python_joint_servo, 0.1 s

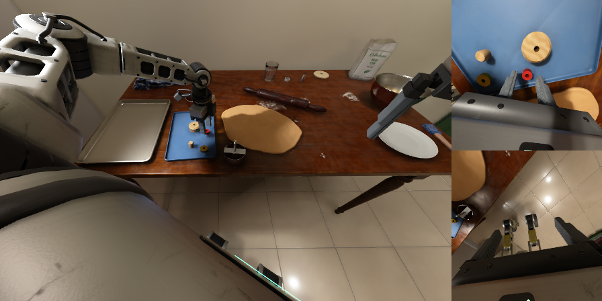R joints 116 41 -92 109 -66 98 -110, 378 -141 1054, 0 0 -100, 0 -100 0, 110. L joints 96 57 -119 91 -86 66 -50, 459 339 796, 0 0 -100, 99 14 0, 39. Torso joints 356. Head 30 52. Camera 105 38 1223, 53 31 -78, 51 -86 0
right.servo_j([2.032, 0.713, -1.603, 1.910, -1.149, 1.706, -1.921])
right.gripper.move(0.110)
left.servo_j([1.684, 1.001, -2.080, 1.589, -1.508, 1.157, -0.871])
left.gripper.move(0.039)
torso.move(0.356)
head.move(0.531, 0.902)

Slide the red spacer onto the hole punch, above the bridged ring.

left.servo_j([1.676, 0.996, -2.081, 1.584, -1.509, 1.150, -0.871])
head.move(0.528, 0.902)
